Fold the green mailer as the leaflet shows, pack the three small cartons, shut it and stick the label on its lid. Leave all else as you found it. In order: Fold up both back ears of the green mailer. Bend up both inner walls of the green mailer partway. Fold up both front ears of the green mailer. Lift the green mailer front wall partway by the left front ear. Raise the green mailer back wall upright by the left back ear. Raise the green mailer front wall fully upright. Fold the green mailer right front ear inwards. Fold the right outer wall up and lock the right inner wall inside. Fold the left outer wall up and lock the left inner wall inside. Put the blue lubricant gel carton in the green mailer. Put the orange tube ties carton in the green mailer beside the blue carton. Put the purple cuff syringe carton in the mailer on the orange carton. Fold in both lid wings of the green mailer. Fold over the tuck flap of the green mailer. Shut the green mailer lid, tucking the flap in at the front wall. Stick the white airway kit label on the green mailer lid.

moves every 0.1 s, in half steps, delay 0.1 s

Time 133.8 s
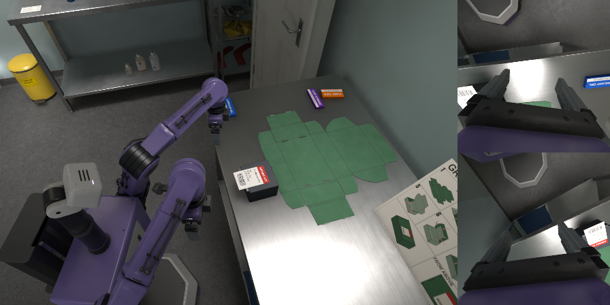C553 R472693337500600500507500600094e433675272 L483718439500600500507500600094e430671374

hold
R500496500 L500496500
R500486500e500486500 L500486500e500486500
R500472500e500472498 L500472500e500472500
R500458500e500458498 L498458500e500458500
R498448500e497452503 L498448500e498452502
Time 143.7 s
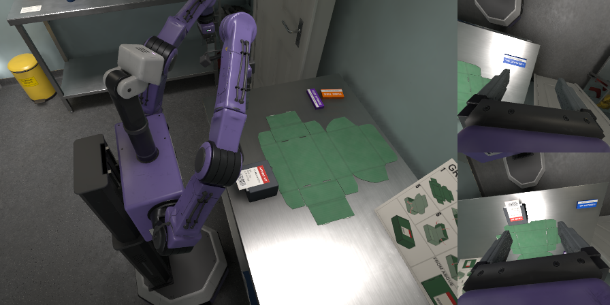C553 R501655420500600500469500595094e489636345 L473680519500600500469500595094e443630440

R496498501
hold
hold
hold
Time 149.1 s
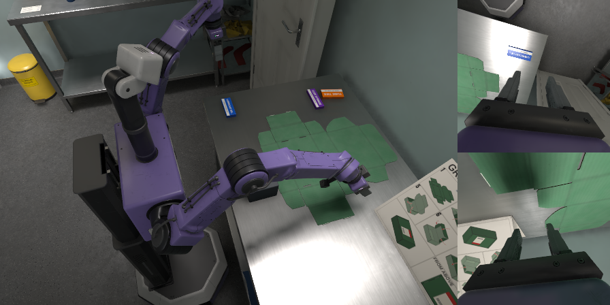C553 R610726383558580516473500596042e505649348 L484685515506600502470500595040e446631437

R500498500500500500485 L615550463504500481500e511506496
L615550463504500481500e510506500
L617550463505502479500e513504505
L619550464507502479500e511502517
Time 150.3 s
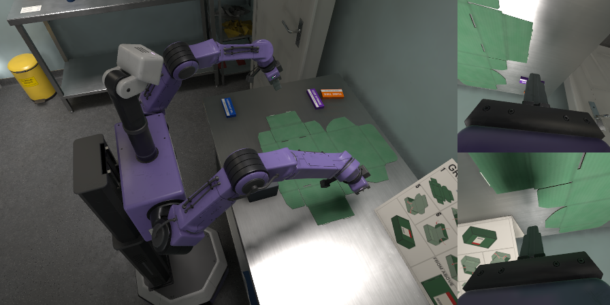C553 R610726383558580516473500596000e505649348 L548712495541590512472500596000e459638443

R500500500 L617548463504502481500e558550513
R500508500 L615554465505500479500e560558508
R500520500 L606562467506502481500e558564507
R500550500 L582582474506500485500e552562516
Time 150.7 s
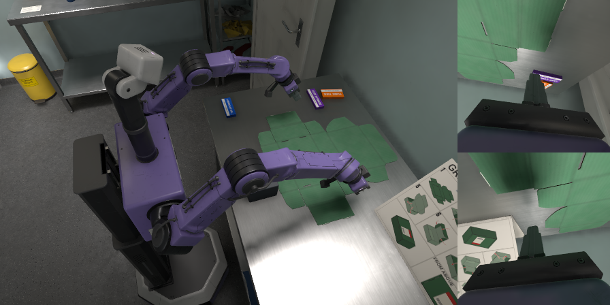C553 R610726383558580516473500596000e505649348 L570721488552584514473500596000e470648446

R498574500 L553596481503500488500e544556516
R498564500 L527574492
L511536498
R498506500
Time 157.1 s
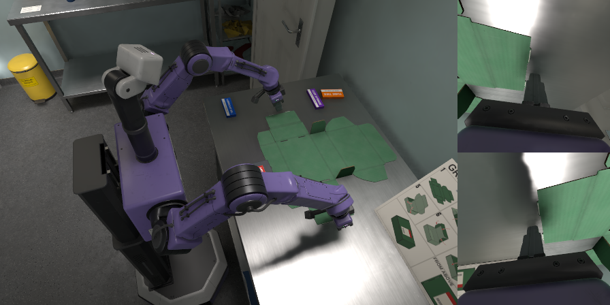C553 R589744357533594509474500597000e504644335 L551744496533594509473500596000e468648461

R495506511 L501506488
R494506515 L504506484
R496506516 L506504485
R497496514 L505494487
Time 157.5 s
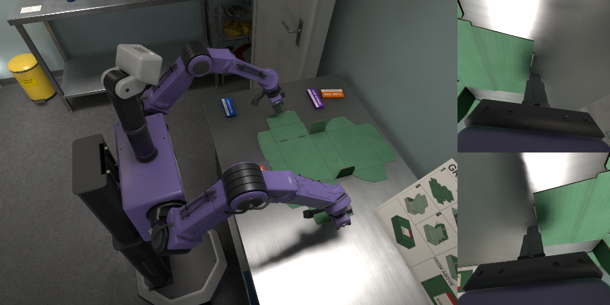C553 R589745358534594509474500597000e504645336 L551745495533594510473500596000e469648461

R497484512 L507482489
R496466516 L507466487
R494452519 L504452481
R491444531 L507446469
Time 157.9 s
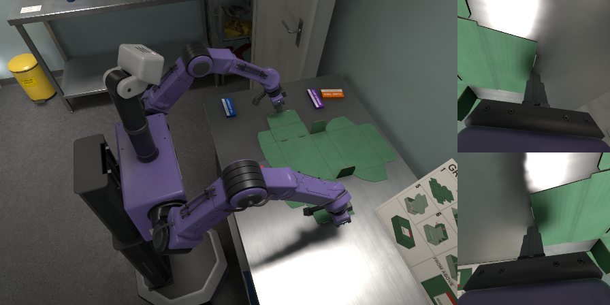C553 R589743359533594508474501597000e503644337 L551742494532594510473499596000e468647459

R489444540 L509444459
R486448552 L516448448
R483458564 L518458439
R482472570 L522472431
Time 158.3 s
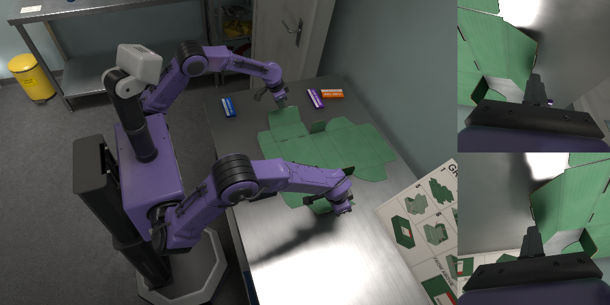C553 R587732365533594508474501597000e498640339 L552732489533594510473499596000e465643454

R482486572 L522484429
R484500568 L521498433
R486510560 L520508441
R488516551 L515516450
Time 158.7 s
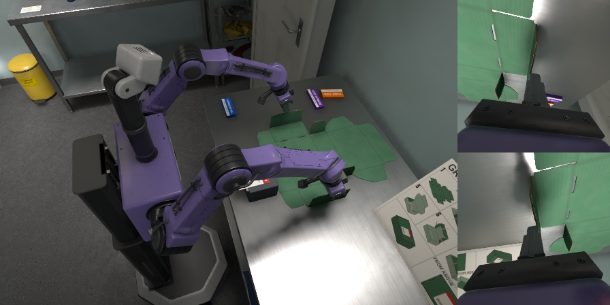C553 R583727377534594509474500597000e495639345 L556727477533594510473500596000e465642447

R492518535 L512516464
R502506500 L502504500e497498514
R513492462 L492492537
R522492431 L482492570
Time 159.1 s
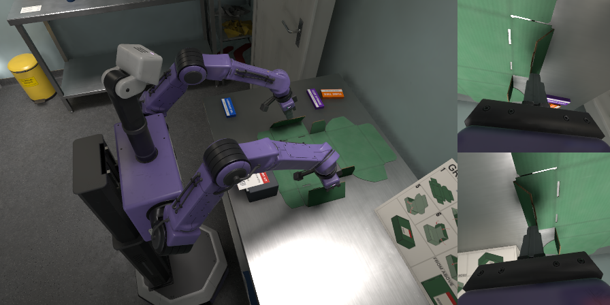C553 R582728383533594509474500597000e494640349 L557728470533594509473500596000e465643445

R525502418 L479502583
R525514416 L478512585
R516520422500500502500 L475520574500500502500
R469522438496500507500 L442522538498500510500
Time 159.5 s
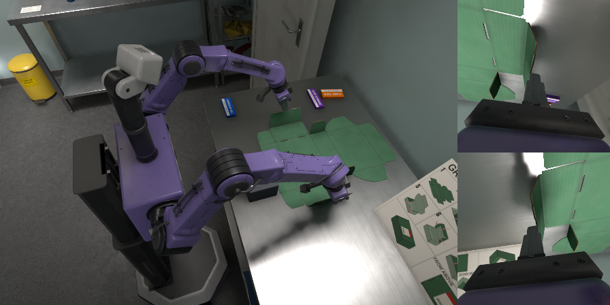C553 R586728370533594509474500596000e496639340 L554728484533594509473500596000e463642454

R414522454494500517500 L402524496496500518500
R378524470493500523500 L379522464495500523500
R370526487492500527500 L381526446494500525500
R395534529492500527500 L424534421492500527500
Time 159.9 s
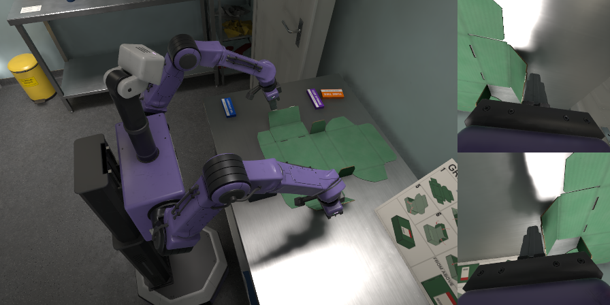C553 R575732360525597507474500596000e492636335 L540732486525597507473500596000e458638456

R426540565492500527500 L470540407492500527500
R461532563496500519500 L500530428496500519500
L506516464
L501504488499500504500
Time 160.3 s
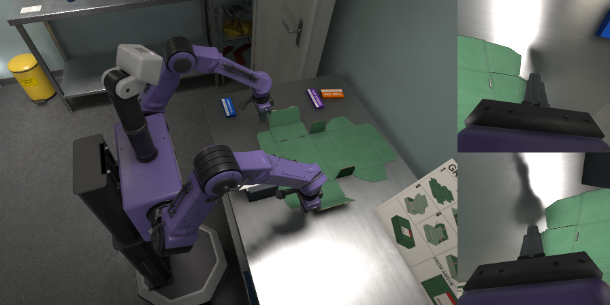C553 R559739368510599502473501596000e490635341 L530738472510599503473500596000e458638449

hold
hold
R499524504 L500522498
R498544508 L501544494
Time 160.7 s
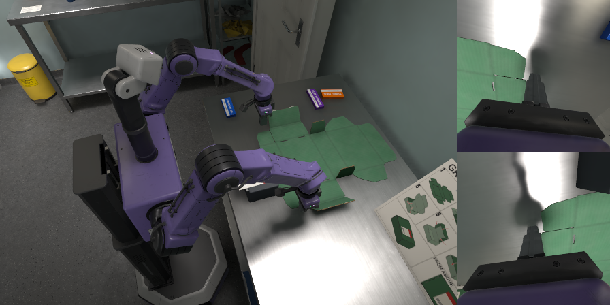C553 R558739369509600503473500596000e490636342 L530739471508600503473500596000e459638448

R498548508 L500546490
R498530508 L500532490
R496514509 L500514490
R495506511 L501506488
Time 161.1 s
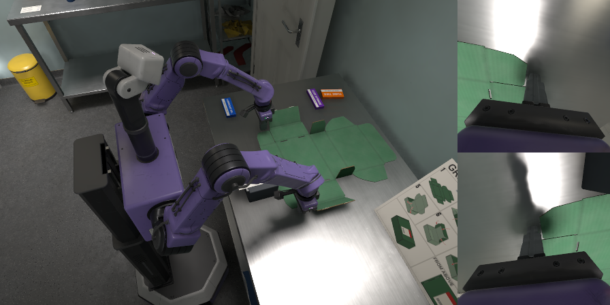C553 R558746370509600502473500596000e493638344 L530746469508600502474500596000e462640448

R494506515 L503504486
R496504518 L505502487
R496496516 L505494489
R497484512 L504482491
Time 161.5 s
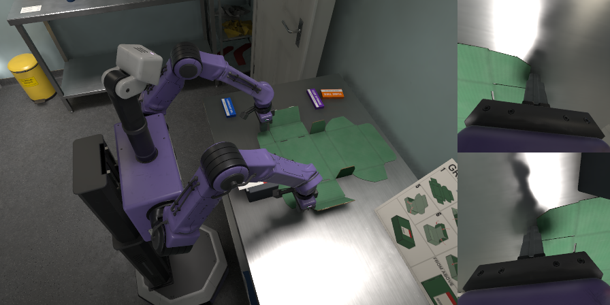C553 R557746371509600502473501596000e493638345 L531746467508600503474499596000e462640447

R496468516 L506466485
R493454521 L505456479
R491448531 L508448467
R489446540 L511448460496500499500
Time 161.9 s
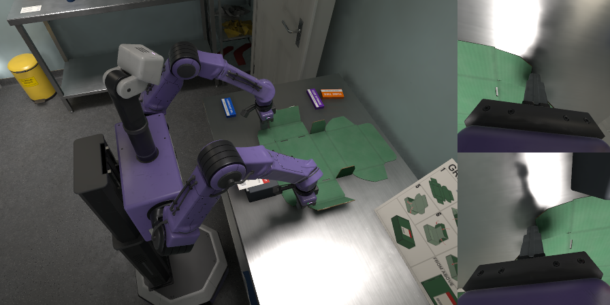C553 R557741373509600501473501596000e490636345 L531741466508600504473498596000e460639446

R486452552508500502500 L516452448492500498500
R486462562511498505500 L518462439488500497500
R484476570519498506500 L520476431481502496500
R484486572527498508500 L522486431473502492500
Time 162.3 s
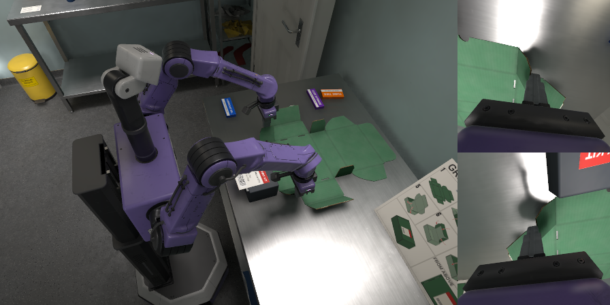C553 R555732380508600504473499596000e486634345 L533731458509600501473501596000e456637443

R482498570533498508500 L520498433467502490500e499500533
R479512567533498508500 L518512432467502490500
R482528561535496510500 L517530436465504490500
R485542556535496510500 L517542444465504490500
